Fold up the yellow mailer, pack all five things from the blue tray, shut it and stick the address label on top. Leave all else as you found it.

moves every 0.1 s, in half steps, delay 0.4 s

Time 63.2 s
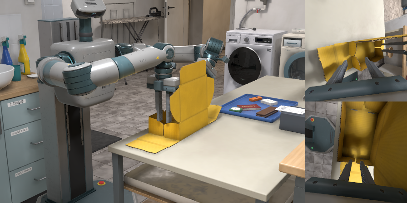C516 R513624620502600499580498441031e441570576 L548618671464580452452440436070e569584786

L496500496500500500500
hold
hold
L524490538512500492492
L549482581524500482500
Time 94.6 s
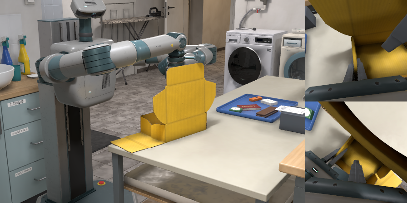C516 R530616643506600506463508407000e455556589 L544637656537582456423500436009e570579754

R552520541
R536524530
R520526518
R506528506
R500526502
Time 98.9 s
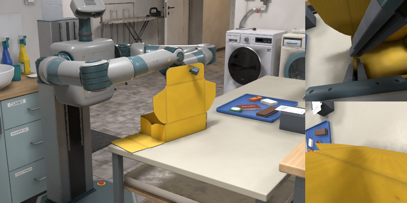C516 R545623653533590528431544443026e454569585 L544637656537582456423501436009e570579753

R413492403476478526500 L520500526500478500500
R425500393478476524500 L522500530500476500500
R433504383480474520500e456492478 L522500530500474500500
R437506375482476518500e450498473 L520498528500476500500
R437508369484480514500 L516498524500480500500
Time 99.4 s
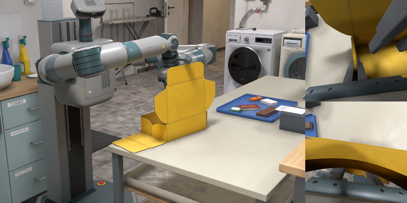C516 R527614642517597514428522434062e447556583 L545636657539582458426501433009e570579753

R429514365488488510500 L510498516500486500500
R419520365
R411532365
R409542369e390538457
R411558373e392542463
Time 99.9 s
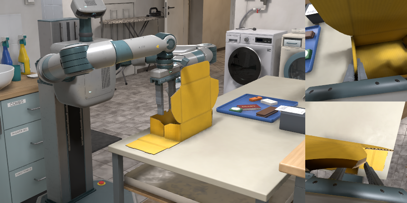C516 R514614619503600503438504422062e437555578 L549636663545582465437501422009e570579754

R413572383
R427582401
R441582425
R462560454
hold
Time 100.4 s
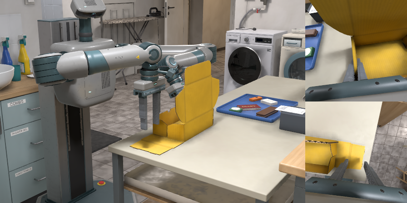C516 R497621593500600500440500420062e416561569 L550636664546582466440501420009e570579754

hold
hold
hold
hold
hold
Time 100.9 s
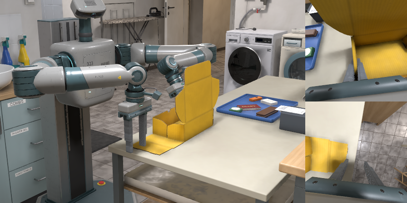C516 R486635578500600500440500420062e402570565 L550636664546582466440501420009e570579754

hold
R502498504
R504498504 L498500504
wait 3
L500498502
hold
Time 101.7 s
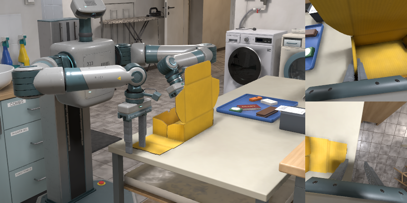C516 R487635578500600500440500420062e402570565 L550636664546582466440501420009e570579754

R496506502e506494500
R494520500e500502498
R492530500
R496530502
R502522508
R508508512
R510502516
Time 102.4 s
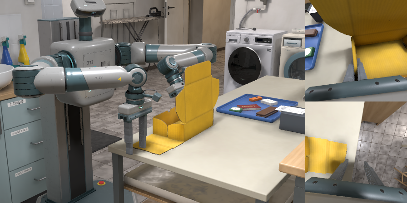C516 R487637578500600500440500420062e402569565 L550636664546582466440501420009e570578754

R510500516
R508494514
R506486510
R506474510
R506460512
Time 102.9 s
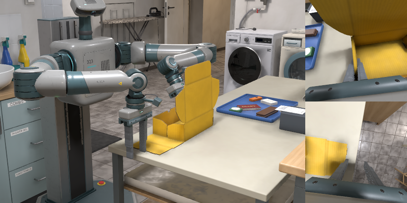C516 R487640579500600500440500420062e403571565 L550636664546582466440501420009e570578754

R508450518
R514444524
R520440532
R528440540
R524442534
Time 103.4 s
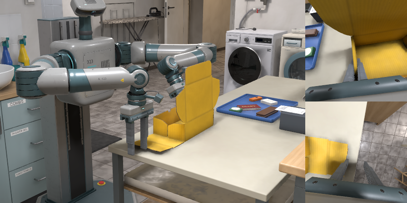C516 R488637580499600499440499420061e404570565 L550636664547582467440502420009e570578754

R508450514
R486478484e486490500
R462520454e456514492
R459560450502500498500e452532489
R470584466506500496500e462546490
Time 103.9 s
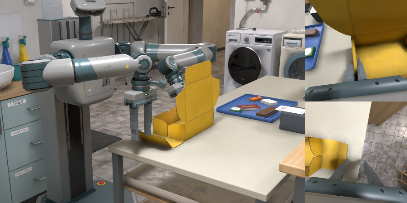C516 R492626585500600499440499420061e409565566 L550636664547582467440502420009e570578754

R496574498510498494500
R520542528514500490500
R535508550516500486500
R541486558520500482500
R541478560522500482500
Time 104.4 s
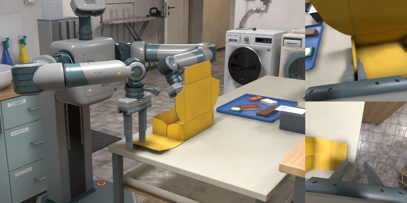C516 R486633578501600501440502420062e402567565 L550636664546582466440501420009e570578754

R539480558520500484500
R535478552518500486500
R532472544516500488500
R528464538518500486500
R526460538520500484500
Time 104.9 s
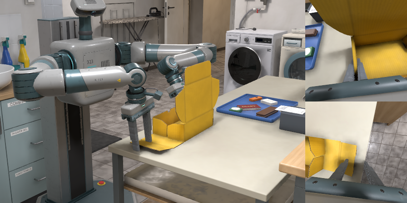C516 R493634587510599514441517421062e402571565 L550636664546582466440501420009e570578754

R522464532518500486500e498500500
R514476522514500490500
R508486512
hold
hold
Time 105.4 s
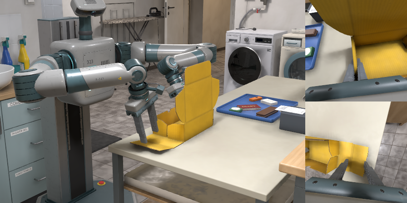C516 R499629596519595526444532424062e403573565 L550636664546582466440501420009e570578754

hold
R474500470488500508500e496482500
R451500437476500518500
R431500411466500524500
R425506405464500528500
R433530413462500528500
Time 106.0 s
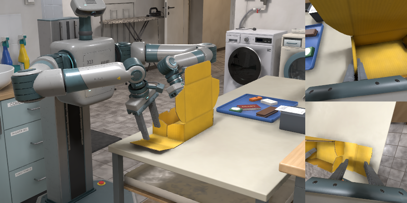C516 R501627597522593530445538426062e402573565 L550636664546582466440501420009e570578754

R447554429464500528500
R468566460472500520500
R488564488
R504544508e526508502
R512524520e524504502
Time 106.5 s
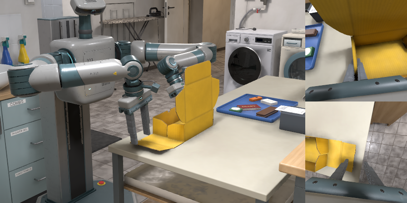C516 R490628583509599512441515421062e399568565 L550636664546582466440501420009e570578754

R516504524502500498500
R518492528506500496500
R522482532514500490500
R526476538520500486500
R532472546522500482500
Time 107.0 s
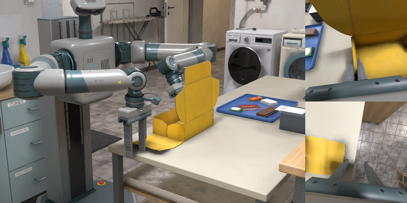C516 R487639579500600500440500420062e403570565 L550636664546582466440501420009e570578754

R535472552522500482500
R539480558522500484500
R541488562520500486500
R539490554516500488500
R530472542516500486500
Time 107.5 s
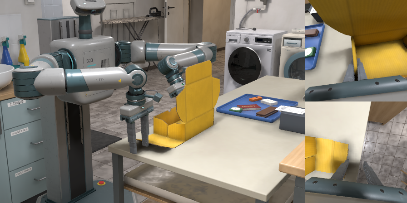C516 R490636583506600508440509420057e402570565 L551636665547582467440502420009e570578755

R526460538518500484500
R524460538520500484500e496498500
R520470530516500488500e500500500
R512482518510500492500
R506490510
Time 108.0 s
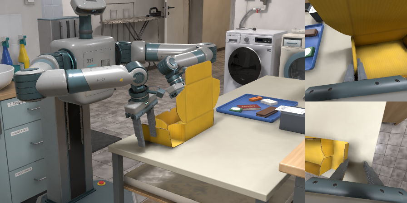C516 R498632593515597520442525422061e403572565 L550636664546582466440501420009e570578754

hold
hold
hold
hold
R504498510508500494500
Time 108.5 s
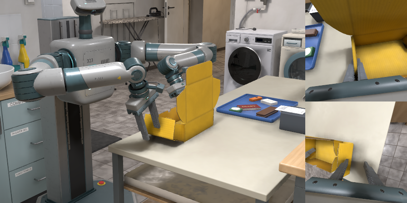C516 R501627597522593529444537425062e402572565 L550636664546582466440501420009e570578754

R510498516514500488500
R514496522520500484500
R516496524522500482500
R518496526524500482500
R520496528524500482500
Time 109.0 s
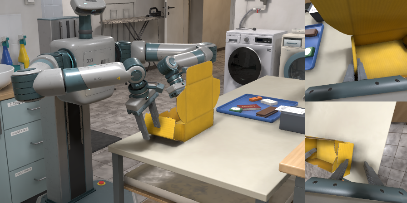C516 R501627598523592531445539426062e402572565 L550636664546582466440501420009e570578754

R520496530524500484500
R522496532524500484500
R528494542524500482500
R535492552526502480500
R541488560e522520502
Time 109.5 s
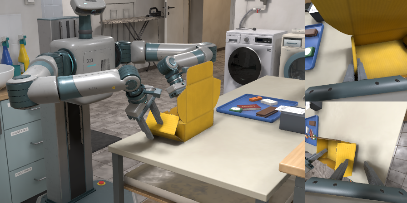C516 R505626602534583545451556434062e398578564 L550636664546582466440501420009e570578754

R543486562508500494500e540500502
R539482556496500502500e558482505
R532482546490500508500e560472505
R524490536488500510500
R520502530488500508500
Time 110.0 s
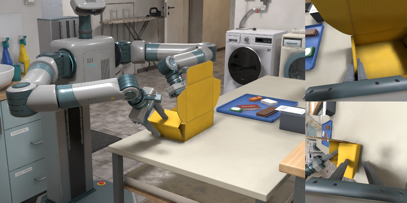C516 R511625611543570557458571444062e397584564 L550636664546582467440501420009e570578754

R514506522492500506500
hold
hold
hold
hold
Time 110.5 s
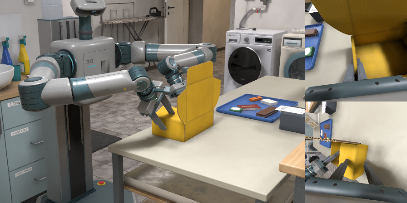C516 R517623619540575553455566440062e407580565 L550636664546582466440501420009e570578754

R502504508484498500483
R504508512468500500500
R504512512456500500500
R502516510452504499500
R500518506452504499500
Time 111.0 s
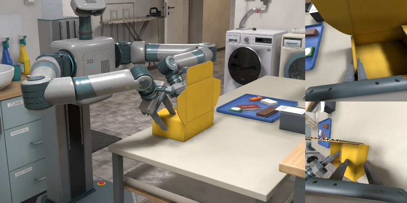C516 R518623620539576552454565439062e409579565 L550636664546582466440501420009e570578754

R498518502452506499500
R498518502452508499500
R498518500452510497500
R498518500452512497500
R498518498452512497497
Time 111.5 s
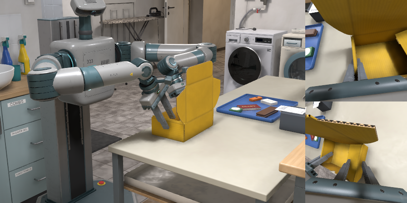C516 R518626621540587528453546424046e414572567 L550636664546582466440501420009e570578754

R496518496452514495500
R496516492454514494500
R494516492454514490500
R494514490456514490500e568488529
R494510494468512492500
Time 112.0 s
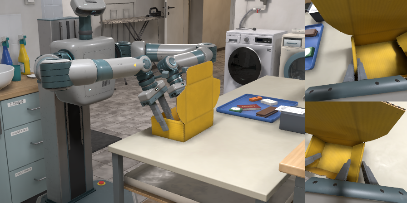C516 R518630621542591496448520417043e423565570 L550636664546582466440501420009e570578754

R496504496482508496503
hold
hold
hold
hold
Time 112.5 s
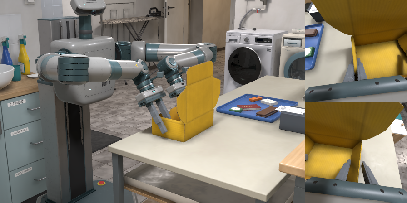C516 R518633620546583467441501419043e436562575 L550636664546582466440501420009e570578754

hold
R496504496500500500460
R494508492500500500460
R492508490500500500460
hold
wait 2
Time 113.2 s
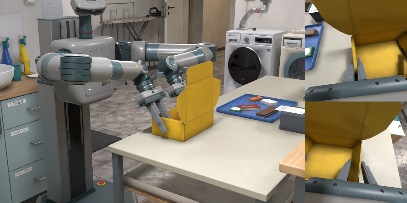C516 R517633620546582465440500420026e438561576 L550636664546582466440500420009e570578754

hold
hold
hold
hold
hold
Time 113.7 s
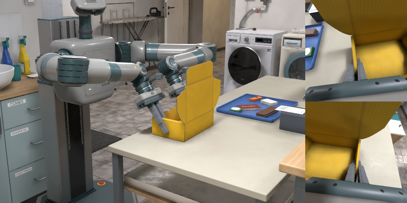C516 R517634618546582466440501420009e436562575 L550636664546582466440501420009e570578754

hold
R498506498500500502504
R498512498
R498518498498502502500
R498524498
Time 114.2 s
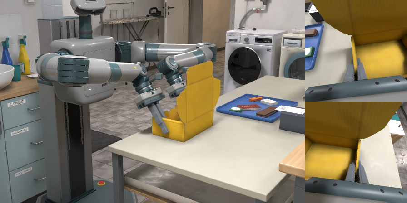C516 R517634618546582466440500420008e436562575 L550636664546582466440501420009e570578754

R498526498
hold
hold
hold
hold
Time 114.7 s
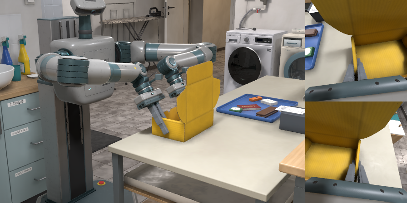C516 R517635618547582466440500420009e436563575 L550636664546582466440501420009e570578754

L500498502500500500521
hold
hold
hold
hold
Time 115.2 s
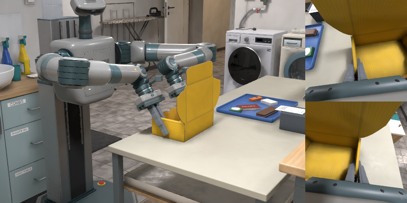C516 R517636618546582465440500420009e436564575 L550636664546582466440501420011e570578754

L498498500
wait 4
L498498498
L498498496
hold
hold
hold
R498500500500500500500
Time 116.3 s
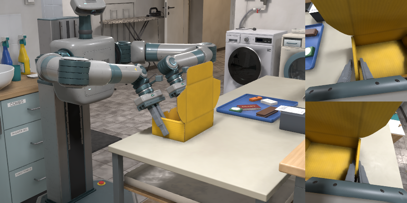C516 R517636618546582465440500420008e437564575 L550636664546582466440501420030e570578754

hold
hold
hold
R498498502
R498498502 L498498502
hold
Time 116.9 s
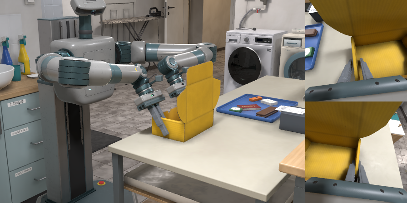C516 R517636618546582465440500420008e437564575 L550636664546582466440501420030e570578754

hold
R500498502500500500510 L500494502502500502500
L500476500514500516500
L500452498528500534500
R498496500500500500490 L498430494537500550500
R496494498500500502500 L496420494541500558500
L494414494541500560500
L492414496539500558500
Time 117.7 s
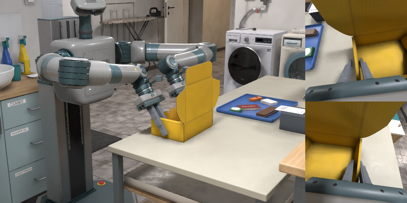C516 R517636618546582465440500420019e437564575 L550635664545583468440501420030e570577754

L492436498530500542500
L494462500516502524500
hold
hold
hold
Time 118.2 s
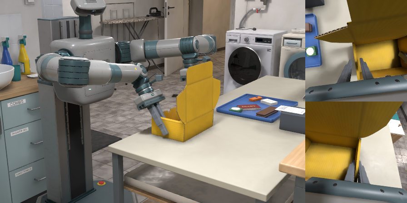C516 R516636618545582465440499420011e436564575 L550621663511599493440501420030e568565748

hold
hold
hold
hold
hold
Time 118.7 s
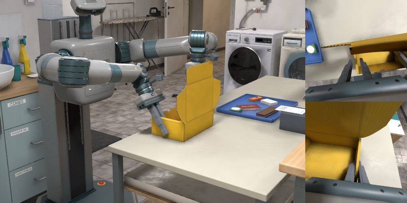C516 R516636618545582465440499420010e436563575 L550616663500600500439500421030e567564744

L474496466498500502470
L451494427494500504500
L429492395492500508500
L421492383490500508500
L419490381490500508500
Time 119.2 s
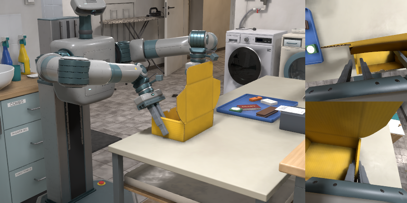C516 R516636618545582465440499420010e436563575 L550616663500600500439500421030e567564744

L419490379488500508500
L419492381488500506500
L421496385488500506500
L431504401
R500498502 L445512423
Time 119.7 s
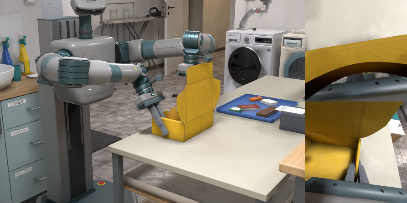C516 R516636618545582465440499420010e436563575 L538615645496600496439494421000e562564728

L455518440
L463522452
L474524468
L484524484
L496524496
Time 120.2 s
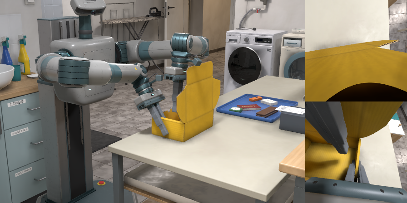C516 R516636618545582465440499420010e436563575 L523615623492599490440487421000e553565710

L498522502e502514500
L500524502e502510502
L500528502
hold
hold
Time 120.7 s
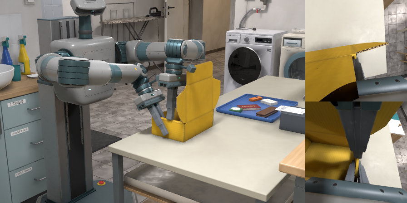C516 R516636618545582465440499420010e436564575 L518620616492599490440487421000e549567703

L498524500
hold
hold
hold
hold
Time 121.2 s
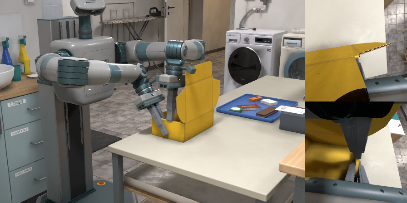C516 R516636618545582465440500420009e436564575 L519621616492599489440486421000e549567704

hold
hold
hold
hold
hold
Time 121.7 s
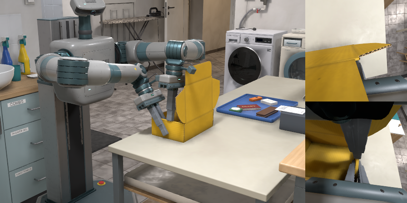C516 R516636618545582465440500420009e436564575 L519621616492599489440487421000e549567704

hold
L508488518
L520458540502498498500
L543450576506498496500
L563456607508498494500
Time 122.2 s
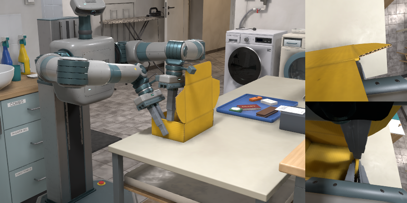C516 R516636618545582465440500420009e436564575 L519621616492599489440487421000e549567704

L573476625510500494500
L581490631510500492500
L583494633512500492500
L581496631512500492500
L573502619510500494500
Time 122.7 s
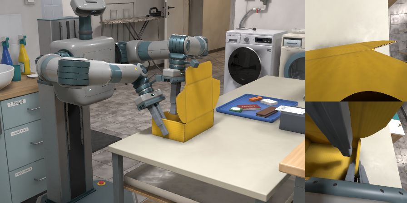C516 R517636618545582465440500420009e436564575 L524616625494599491440489421000e553563711

L563510603508500496500
L553518583
L543524566
L530526542
L514526524
